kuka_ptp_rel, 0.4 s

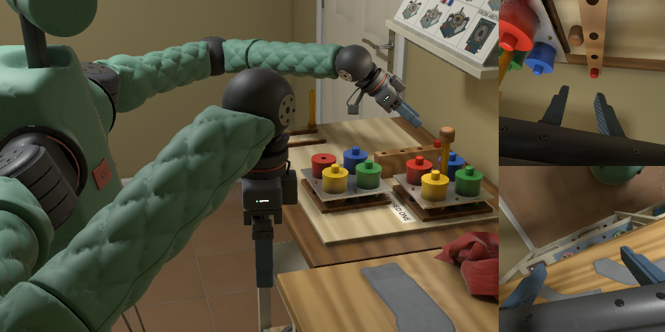R joints 114 86 -84 136 -67 108 -127, 447 -424 1124, 0 0 -100, 0 100 0, 110. L joints 76 65 -71 115 53 -64 49, 841 352 1002, 73 -7 -68, 9 100 -1, 39. Torso joints 582. Base. Camera 436 -1180 1603, 0 91 -42, 100 -1 -4

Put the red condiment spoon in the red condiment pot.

R: PTP_REL {A1 0.05, A2 0.05, A3 0.05, A4 0.06, A5 0.05, A6 0.03, A7 0.03}
L: PTP_REL {A1 -1.05, A2 -2.52, A3 -0.98, A4 -8.46, A5 -0.63, A6 8.54, A7 -5.59}
